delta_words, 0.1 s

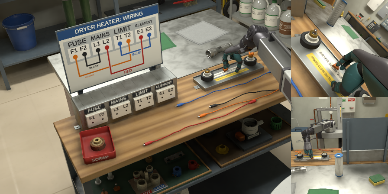R 313 957 1571, -2 100 0, -66 -1 75, 43, tips 15 20 122, 24 79 123, 6 75 123, -9 32 78, -18 33 70. Base. Camera 1000, -5 57 82, 100 9 0

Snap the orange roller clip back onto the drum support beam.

R right 5 up 1 near 6 tipaway 0 close 2t500500500i499495499m500500500r500500500l500500500 B500500500
